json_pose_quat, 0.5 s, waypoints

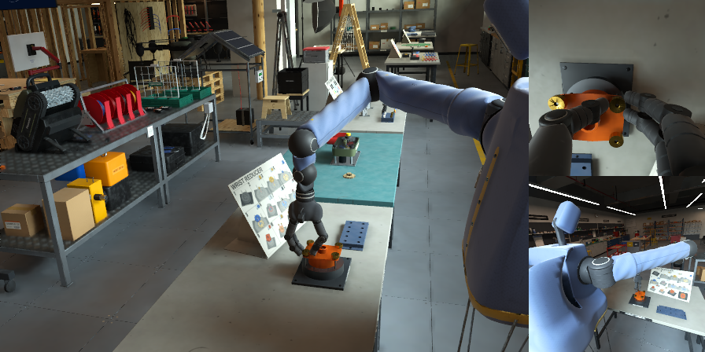R 635 -254 103, 0 0 -100, 100 -1 0, 22, tips 0 -24 177, 15 20 177, -15 21 178. Base. Camera 282 1134 871, 31 -89 -33, -95 -31 -5
{"arm": {"position": [0.635, -0.254, 0.103], "rotation": [0.001, -0.712, -0.702, -0.002], "gripper": 0.022, "thumb": [0.000, -0.024, 0.177], "index": [0.015, 0.020, 0.177], "middle": [-0.015, 0.021, 0.178]}, "base": [0.000, 0.000, 0.000]}

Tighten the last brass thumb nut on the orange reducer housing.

{"arm": {"position": [0.634, -0.255, 0.109], "rotation": [0.000, -0.535, -0.845, 0.001], "gripper": 0.026, "thumb": [0.000, -0.025, 0.177], "index": [0.015, 0.023, 0.178], "middle": [-0.015, 0.023, 0.178]}}
